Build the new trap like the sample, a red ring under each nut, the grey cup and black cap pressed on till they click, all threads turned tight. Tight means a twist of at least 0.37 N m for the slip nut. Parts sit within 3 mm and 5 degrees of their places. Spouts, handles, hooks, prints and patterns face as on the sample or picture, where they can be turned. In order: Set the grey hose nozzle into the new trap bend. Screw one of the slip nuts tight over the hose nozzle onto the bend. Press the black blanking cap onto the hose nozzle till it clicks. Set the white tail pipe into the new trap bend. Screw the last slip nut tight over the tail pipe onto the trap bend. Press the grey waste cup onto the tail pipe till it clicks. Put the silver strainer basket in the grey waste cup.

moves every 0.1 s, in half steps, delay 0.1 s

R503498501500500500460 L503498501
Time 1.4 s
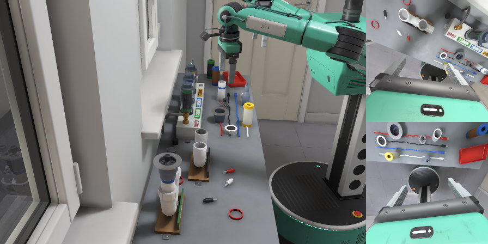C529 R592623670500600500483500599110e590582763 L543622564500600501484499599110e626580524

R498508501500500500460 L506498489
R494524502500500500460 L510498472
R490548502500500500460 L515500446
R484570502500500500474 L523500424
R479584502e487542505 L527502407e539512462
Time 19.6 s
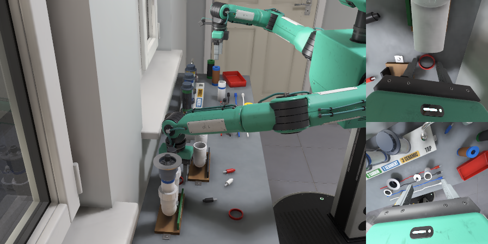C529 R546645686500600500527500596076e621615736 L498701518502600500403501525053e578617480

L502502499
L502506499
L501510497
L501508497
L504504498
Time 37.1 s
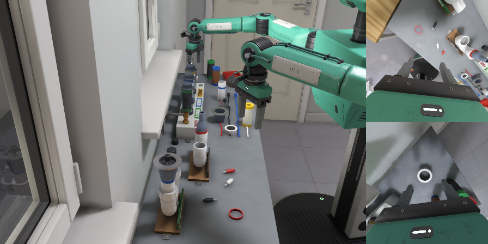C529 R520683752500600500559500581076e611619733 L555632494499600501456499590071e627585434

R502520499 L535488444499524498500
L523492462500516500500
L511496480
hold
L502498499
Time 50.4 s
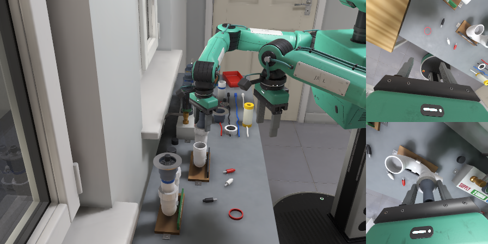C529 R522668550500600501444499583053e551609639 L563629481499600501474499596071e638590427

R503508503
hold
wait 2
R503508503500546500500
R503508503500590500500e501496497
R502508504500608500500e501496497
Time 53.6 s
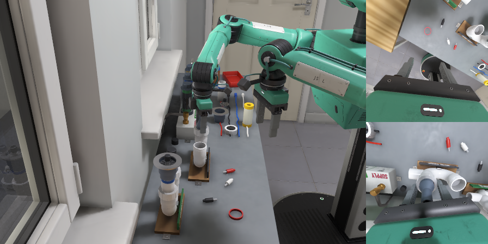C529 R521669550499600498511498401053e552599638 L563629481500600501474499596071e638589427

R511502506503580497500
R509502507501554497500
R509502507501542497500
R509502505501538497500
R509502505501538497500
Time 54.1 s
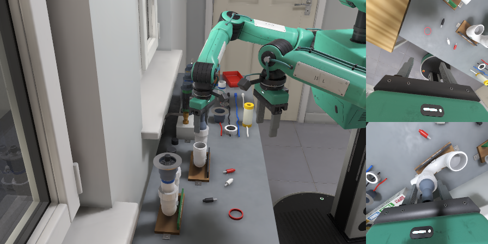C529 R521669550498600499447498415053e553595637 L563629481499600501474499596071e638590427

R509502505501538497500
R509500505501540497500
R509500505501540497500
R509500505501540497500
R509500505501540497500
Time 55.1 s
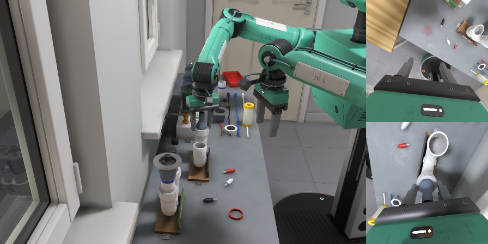C529 R521669550499600499405499469053e554592636 L563629481499600501473499596071e638590427

R506500504501538497500
R506500504501538497500
R506500504500536500500e502492490
R506500504500524500500
hold
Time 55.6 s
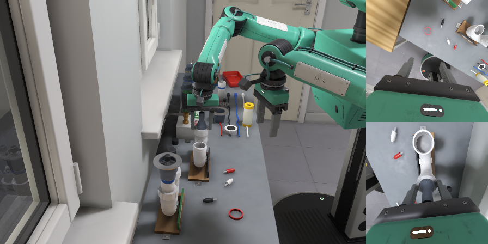C529 R521669550499600500400499501053e555590635 L563629481499600501473499596071e638590427

hold
hold
R503498503500500500500
hold
hold
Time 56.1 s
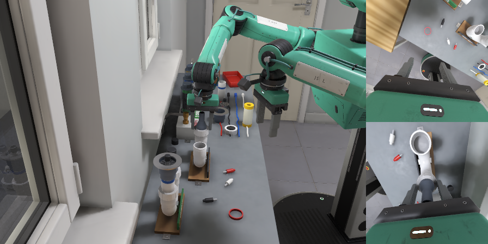C529 R521669550499600500400499504053e555590635 L563629481499600501474499596071e638590427

hold
R501498502500500500500
hold
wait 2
R503498503500502500510
R503498503500502500508
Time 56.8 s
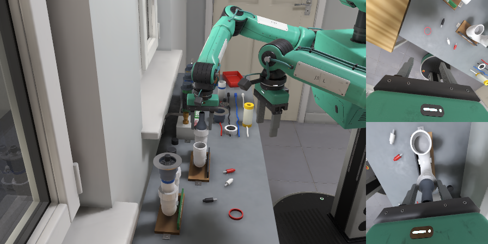C529 R521669550499600500400499504053e555590635 L563629481499600501474499596071e638590427

R506500504500494500500
R504500505502456499500
R503498503501414497500
R501498502499396498500
R501498502500392500500
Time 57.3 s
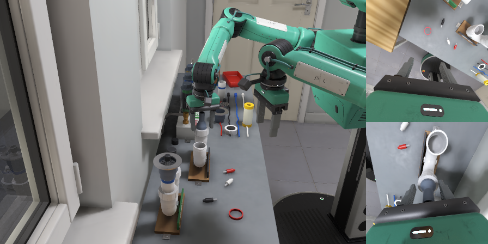C529 R522669550500600500408500461061e554592636 L563629481499600501473499596071e638590427

R503500501500392500500
R503498501500392500500
R503498501500392500500
R503500503499392498500
R502500504499392498500
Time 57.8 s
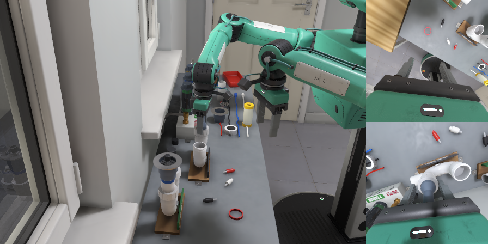C529 R522669550500600500486500401061e553598637 L563629481499600501474499596071e638590427

R501498502500392500500e498514501
R503498501500392500500
R503498501500392500500
R501498502499392498500
R503498503499392498500
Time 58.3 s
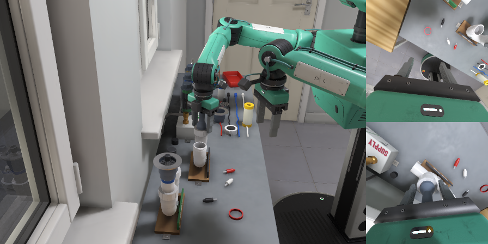C529 R522669550500600500578500437061e552602638 L563629481499600501474499596071e638590427

R503498501500392500500e499510498
R501500502500392500500
R503500501499392498500
R503500503499392498500
R502498504500392500500
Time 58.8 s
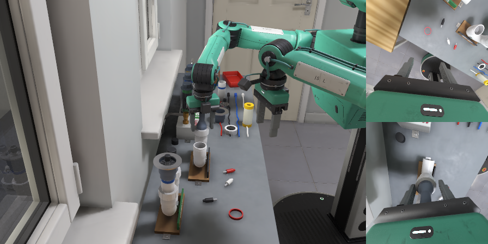C529 R522670550501600501594499535061e551605638 L563629481499600501474499596071e638590427

R503498501500392500500
R504498500499392498500e499508498
R503498501499392498500
R501498502500392500500
R502498504500392500500
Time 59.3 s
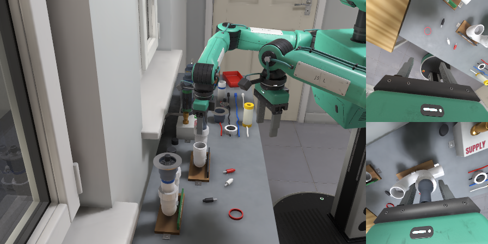C529 R522669550500600500518500598061e551608639 L563629481499600501473499596071e638589427

R502498504500392500500
R501498502500392500500
R503498501500392500500
R503500501502400499487
R501498502502438499500
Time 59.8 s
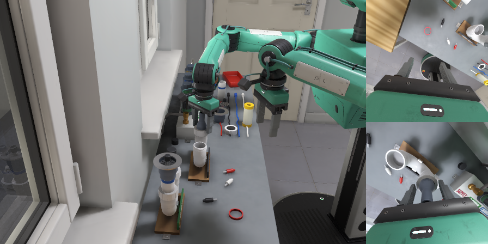C529 R522670550499600500425499566061e551610639 L563629481499600501473499596071e638589427

R503498501499486498500
R503498501498540501500e500494496
R503498501498582501494
R503498501498600501500
R501498502498604501500
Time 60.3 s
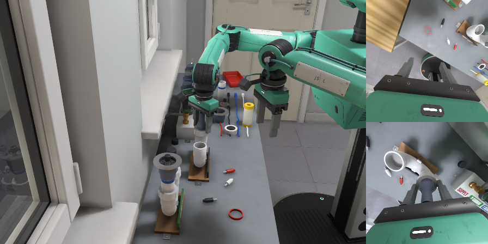C529 R522670550499600501442499582053e551609639 L563629481499600501473499596071e638590427

R501498502498604501500
R500498504498604501500
R500498504498604501500
R500498506499602503500e500488496
R500498506501578502500
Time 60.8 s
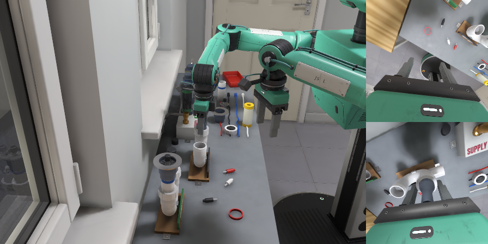C529 R522670549501600501534499594053e551609638 L563629481499600501473499596071e638590427

R501498508501552502500
R502498510501538502500
R502498510501536502500
R502498510501536502500
R502498510501540502500
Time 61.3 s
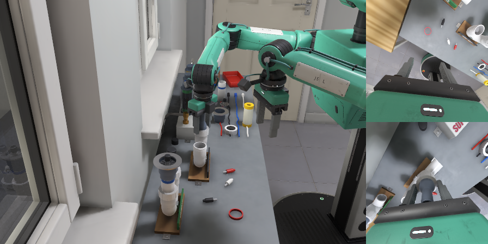C529 R522670549501600500572499570053e551607638 L563629481500600501473499596071e638589427

R503498512501564502500
R503498512501590502500
R503498512501602502500
R505498513501602502500
R505498513503578501500
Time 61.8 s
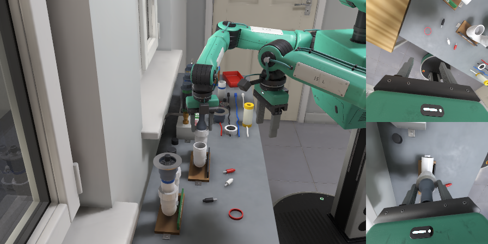C529 R521670549501600499600499505053e551606638 L563629481500600501473499596071e638589427

R508498514504550500500
R508498514504540500500
R508498514504538500500e502490495
R510498513504538500500
R510498513504536500500
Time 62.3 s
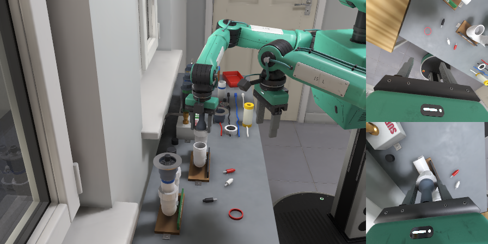C529 R521670549500600498592499462053e551604639 L563629481500600501473499596071e638589427

R510498513504536498500
R510498513504536498500
R510498513504536498500
R512498513504538498500
R512498513504538498500
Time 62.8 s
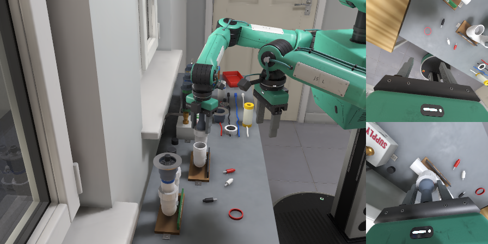C529 R521670549499600498576499435053e552603639 L563629481500600501474499596071e638589427

R512498513505536496500
R512498513505536496500
R513498512503536497500
R513498512503538497500
R513498510503538497500
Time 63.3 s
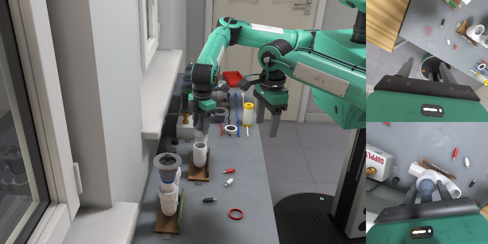C529 R520670549499600498551499414054e552602639 L562629481500600501473499596071e638589427

R513498510503536497500
R510498509503542497500
R510498509503566497500
R510498509501590497500e502488490
R510498509501602497500e504482488
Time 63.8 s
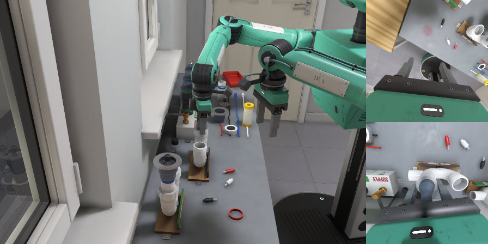C529 R521670550499600499505499400054e552600638 L563629481500600501474499596071e638590427

R509498507501600497500e502488490
R509498507501576497500
R509498507501550497500
R509498507501538497500
R509498505501534497500
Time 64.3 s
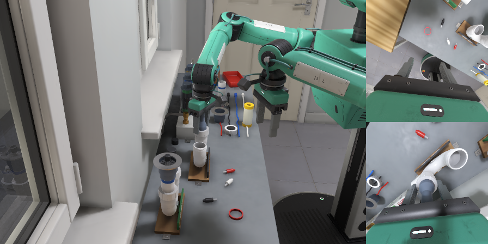C529 R521670550499600499440499420054e553596637 L563629481499600501474499596071e638589427

R509498505501534497500
R509498505501538497500
R509498505499562498500
R509498505499582498500
R509498505501558497500
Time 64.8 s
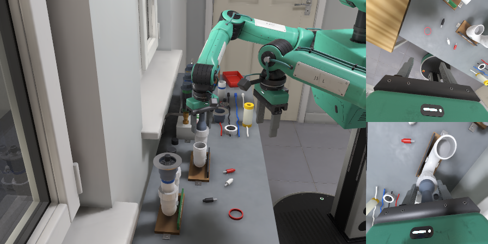C529 R521670550499600499410499456054e553595637 L563629481500600501474499596071e638589427

hold
R507498506502504499500
hold
hold
hold
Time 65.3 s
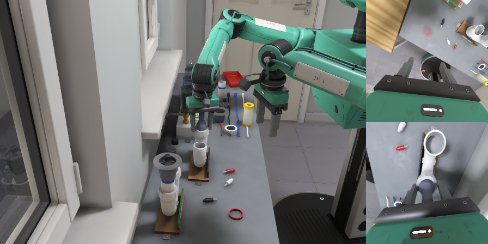C529 R521670550499600499404499473054e554593636 L563629481500600501473499596071e638589427

R506498504500542500500
R506498504500578500500
R506498504500556500500
hold
R506498504502502499500
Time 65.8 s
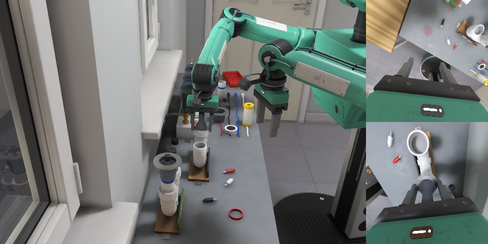C529 R521670550499600500401499511054e554592635 L563629481499600501473499596071e638589427

hold
hold
hold
R503498503500500500500
hold
hold
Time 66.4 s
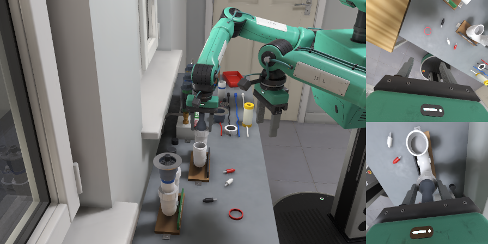C529 R521670550499600500401499512054e554592635 L563629481499600501474499596071e638589427

hold
R501498502500500500500
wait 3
R503498503500500500510
R503498503500498500507
R504498505500488500500
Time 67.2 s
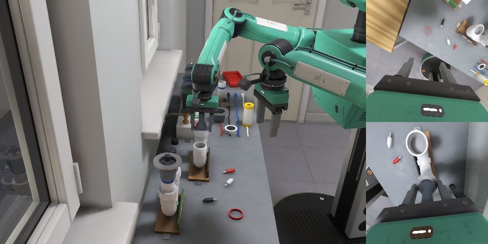C529 R521670550499600500401499512057e554592635 L563629481499600501474499596071e638589427

R504498505500452500500
R503498503500418500500
R503498501500402500500
R503498501500398500500
R503498501499398498500
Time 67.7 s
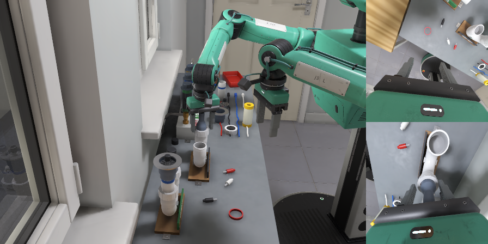C529 R522670550499600500409499459061e553595636 L563629481499600501473499596071e638589427

R503500503500398500500
R502498504500398500500
R503498501500398500500
R503498503500398500500
R503498501500398500500
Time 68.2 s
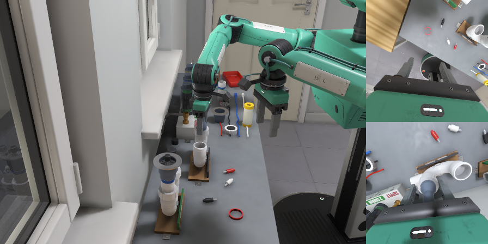C529 R522670550500600499482499402061e552600638 L563629481499600501473499596071e638589427

R501500502500398500500e498512494
R503500501500398500500
R503496501500398500500
R503496503500398500500
R502498504500398500500
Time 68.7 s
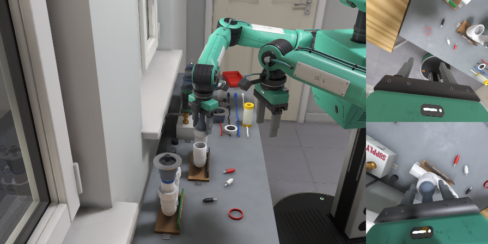C529 R522670550500600500572500430061e552603638 L563629481499600501473499596071e638590427

R501500502499398498500
R501500502501398497500
R501498502500398500500
R503496501500398500500e500506500
R503498503500398500500
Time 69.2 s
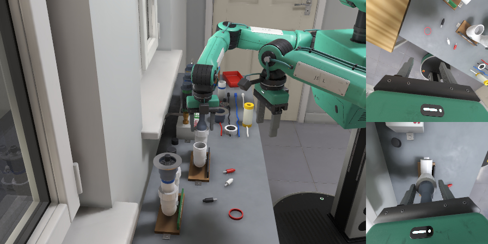C529 R522670550501600500598499520061e551607639 L563629481499600501474499596071e638590427

R503498503500398500500
R503500503500398500500
R503500501499398498500
R501498502501398497500
R502498504500398500500
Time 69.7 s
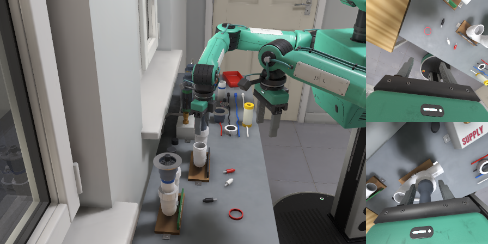C529 R522670550500600500538500592061e551609639 L563629481499600501473499596071e638589427

R503498503500398500500
R501498502500400500500e500502496
R501498502500400500500
R501498502500398500500
R501498502500404500500
